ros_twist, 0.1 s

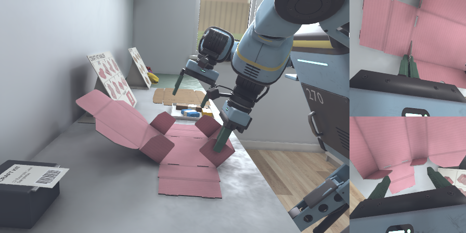R 499 -155 150, 35 -1 -94, 94 0 35, 98. L 428 84 67, 34 -1 -94, 0 -100 1, 2. Base. Camera 573 792 343, -3 -96 -27, -100 1 6

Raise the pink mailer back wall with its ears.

right_twist: {linear: {x: -0.024, y: 0.057, z: 0.024}, angular: {x: -0.02, y: -0.28, z: -0.01}}
right_gripper: {position: 0.102}
left_twist: {linear: {x: 0.005, y: 0.053, z: 0.000}, angular: {x: 0.01, y: 0.02, z: 0.04}}
left_gripper: {position: 0.000}
cmd_vel: {linear: {x: 0.000, y: 0.000}, angular: {z: 0.00}}
